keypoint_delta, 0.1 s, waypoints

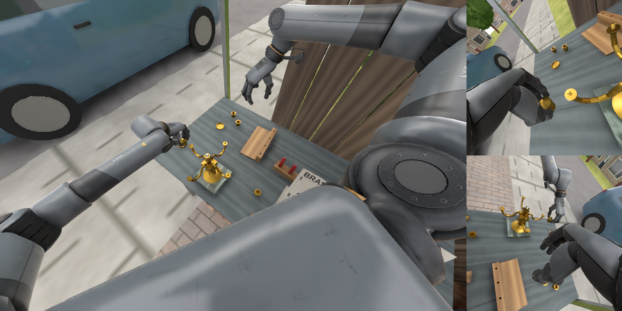R 98 405 505, 15 99 -2, -96 14 -23, 46, tips 17 15 124, 26 78 125, 6 78 125, -13 40 67. L -234 586 430, 0 100 0, -33 0 -94, 23, tips 17 -28 123, 25 -68 124, 6 -67 124, -13 -42 57. Base. Head -23 59. Camera 751, 0 86 51, 100 0 0

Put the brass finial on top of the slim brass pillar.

R500500499504499504496500501t500500500i500500500m500500500r500500499 L510470501508500513494500488t501491498i500505499m500503499r500501500 B500500500 E501500
